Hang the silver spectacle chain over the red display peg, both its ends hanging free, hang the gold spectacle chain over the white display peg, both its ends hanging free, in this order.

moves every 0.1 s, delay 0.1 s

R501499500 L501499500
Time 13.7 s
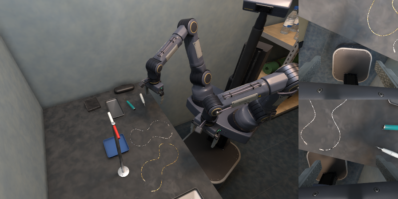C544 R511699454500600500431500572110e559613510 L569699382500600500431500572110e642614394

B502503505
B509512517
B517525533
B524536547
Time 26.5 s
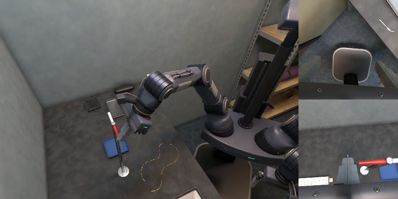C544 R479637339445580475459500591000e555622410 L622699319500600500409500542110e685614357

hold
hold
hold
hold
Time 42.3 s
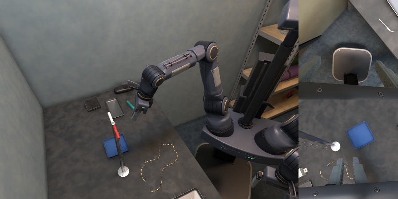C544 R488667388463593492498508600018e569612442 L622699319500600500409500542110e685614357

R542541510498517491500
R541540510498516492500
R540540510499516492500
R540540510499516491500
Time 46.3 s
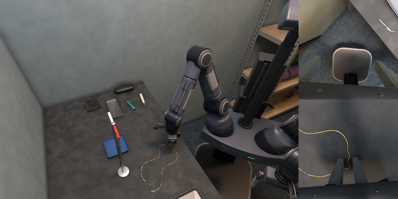C544 R534739400500600500498500600018e561615435 L622699319500600500409500542110e685614357

R501505500
R501505500
R501505501
R501499501
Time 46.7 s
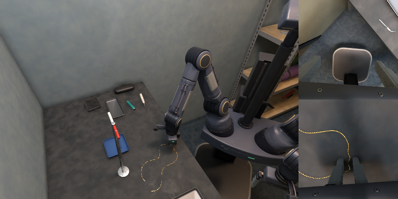C544 R534741400500600500497500600018e560616433 L622699319500600500409500542110e685614357

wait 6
R500500500
hold
hold
R501500501500500500482
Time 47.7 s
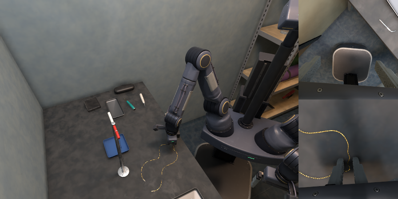C544 R534741400500600500497500600018e560616433 L622699319500600500409500542110e685614357

hold
hold
hold
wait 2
R500500500
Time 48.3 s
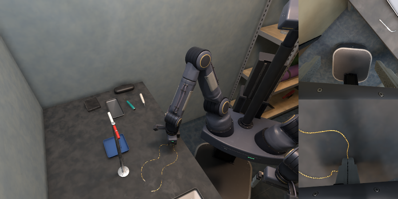C544 R534741401500600500497500600000e560616433 L622699319500600500409500542110e685614357

hold
R500499500
R500497500
R500492499
R500486498499499501500
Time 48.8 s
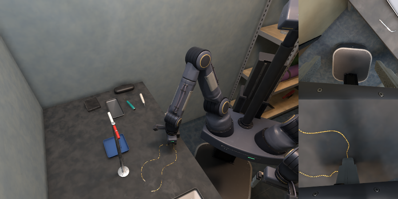C544 R534741401500600500497500600000e560616433 L622699319500600500409500542110e685614357

R500481498499499502500
R499477498500499503500
R499471497500498503500
R498467496499497503500
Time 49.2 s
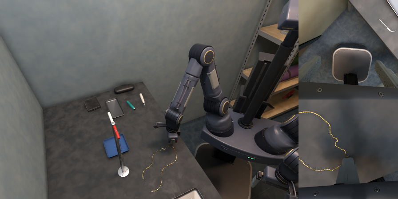C544 R533733399498600499496500600000e565614438 L622699319500600500409500542110e685614357

R497460495499497504500
R497456494499497504500
R496452494499497505500
R493450494499496505500
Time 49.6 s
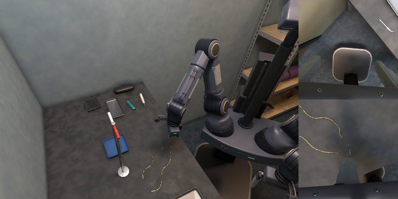C544 R532718397493600498492501600000e574612448 L622699319500600500409500542110e685614357

R489449495499496506500
R487449495498496506500
R484451496498496506500
R481453496499496506500
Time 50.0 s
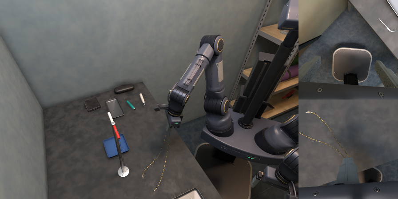C544 R527696395485599495486503599000e580612457 L622699319500600500409500542110e685614357

R479454497499495506500
R476453497499495507500
R473455499498496507500
R470455499498496507500
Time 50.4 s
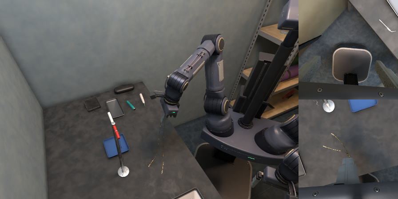C544 R518677393476597492479503598000e581612459 L622699319500600500409500542110e685614357

R468456499499496506500
R467457498499496506500
R466460497499496507500
R466465497498495507500
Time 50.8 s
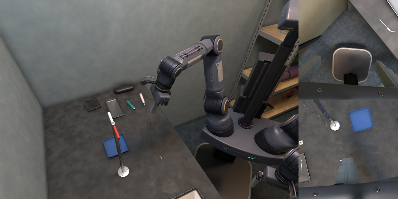C544 R505658392469594488473503596000e578612455 L622699319500600500409500542110e685614357

R463468495498495507500
R461472493499496507500
R460476491499496507500
R462481491499496506500
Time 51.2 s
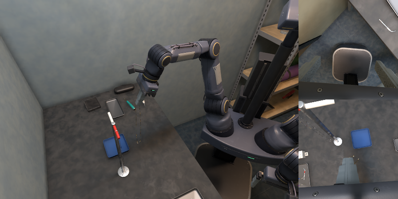C544 R489645390461591484466502594000e572612446 L622699319500600500409500542110e685614357

R463484491498497506500
R466488491498498505500
R470492491499498504500
R473496491499498504500
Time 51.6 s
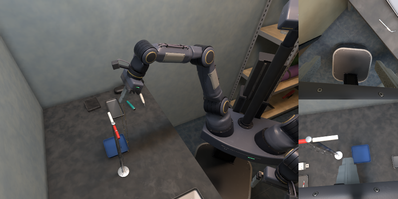C544 R473638386455587480462501592000e563615435 L622699319500600500409500542110e685614357

R477499492499498503500
R483499494499499503500
R488499496500499502500
R492498497
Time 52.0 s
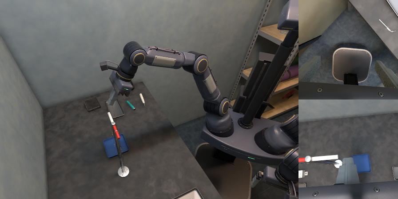C544 R463638382452585478459501591000e555619427 L622699319500600500409500542110e685614357

R496498499
hold
hold
hold
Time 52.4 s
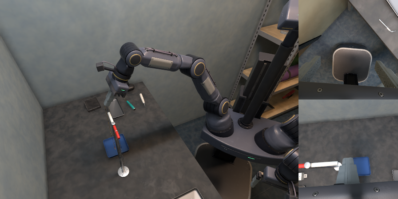C544 R460638382452585478459500591000e553621425 L622699319500600500409500542110e685614357

R501499500
hold
hold
hold
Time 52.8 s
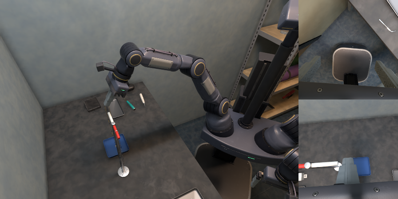C544 R460638381452585478459500591000e553621425 L622699319500600500409500542110e685614357

hold
hold
hold
hold
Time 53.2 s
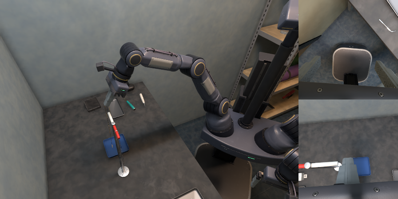C544 R460638381452585478459500591000e553621425 L622699319500600500409500542110e685614357

R504500497
R506501494
R507502491
R507502489
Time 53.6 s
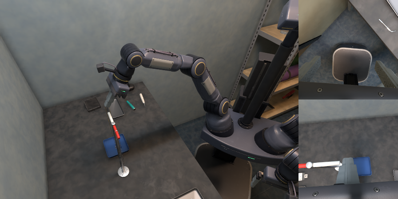C544 R461638380452585478459500591000e553620425 L622699319500600500409500542110e685614357

R508501487
R508500486
R508500487
R508501487
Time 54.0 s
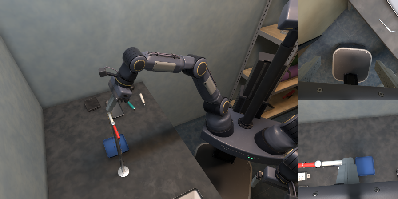C544 R463639375452585478459500591000e554620424 L622699319500600500409500542110e685614357

R507502490
R506503492
R504502496
hold
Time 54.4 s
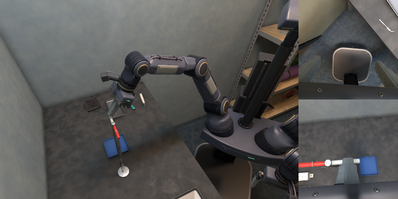C544 R466641370452585479459500591000e555619423 L622699319500600500409500542110e685614357

hold
hold
hold
hold
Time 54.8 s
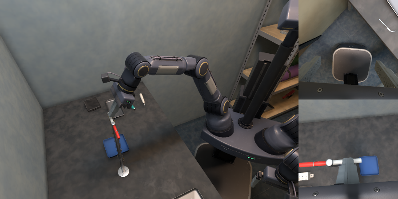C544 R466641370452585478459500591000e555619422 L622699319500600500409500542110e685614357

R502498501
hold
hold
hold
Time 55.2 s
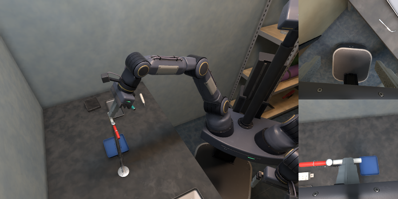C544 R466641370452585478459500591000e555619423 L622699319500600500409500542110e685614357

hold
hold
hold
hold
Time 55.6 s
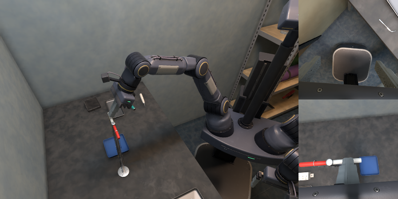C544 R466641370452585478459500591000e555619423 L622699319500600500409500542110e685614357

R502499501500500500524
hold
hold
hold
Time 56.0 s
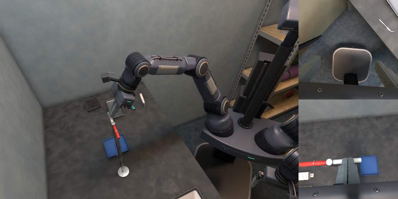C544 R466641370452585478459500591007e555619423 L622699319500600500409500542110e685614357

hold
hold
hold
hold
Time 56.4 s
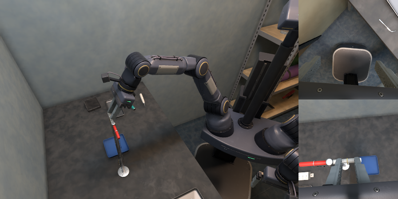C544 R466641370452585478459500591024e555619423 L622699319500600500409500542110e685614357

hold
R506494503
R513489506
R523484511
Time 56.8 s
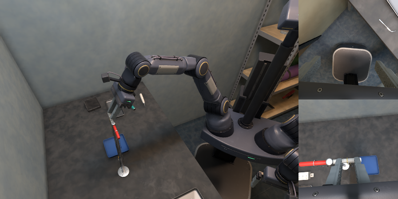C544 R467640370452585478459500591024e556619423 L622699319500600500409500542110e685614357

R531483514
R537484517
R542488519
R541491519
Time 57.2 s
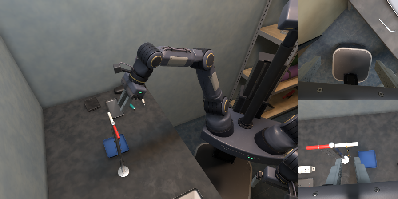C544 R478634375452585478459500591024e564614432 L622699319500600500409500542110e685614357

R537493517500500500500
R529495513
R520497509
R511498505
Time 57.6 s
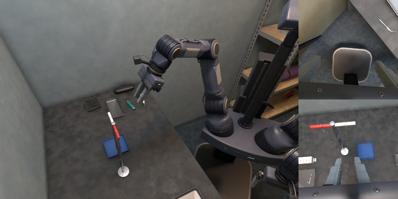C544 R493631382451585478459500591024e572612447 L622699319500600500409500542110e685614357

hold
hold
hold
hold
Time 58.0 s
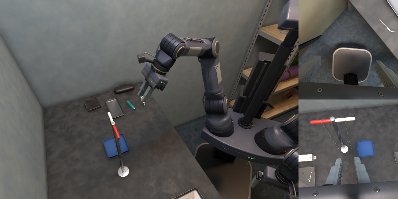C544 R496631383452585478459500591024e573612449 L622699319500600500409500542110e685614357

hold
hold
hold
hold
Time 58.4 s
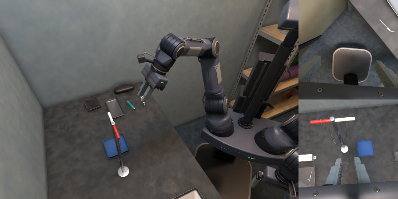C544 R496631383452585478459500591024e573612449 L622699319500600500409500542110e685614357

hold
hold
hold
hold
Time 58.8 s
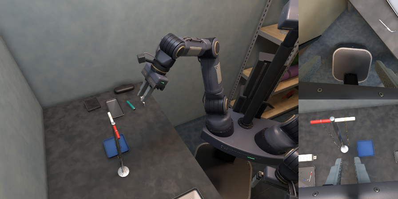C544 R496631383452585478459500591024e573612449 L622699319500600500409500542110e685614357

hold
hold
hold
hold
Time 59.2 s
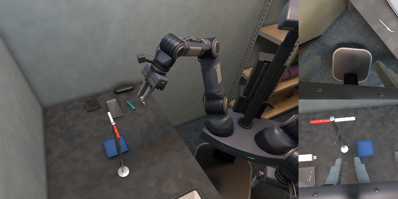C544 R496631383452585478459500591024e573612449 L622699319500600500409500542110e685614357

hold
hold
hold
hold
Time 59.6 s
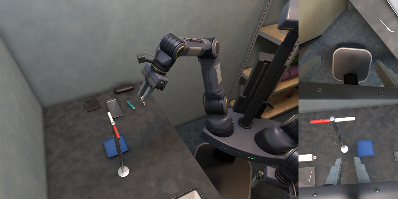C544 R496631383452585478459500591024e573612449 L622699319500600500409500542110e685614357

done
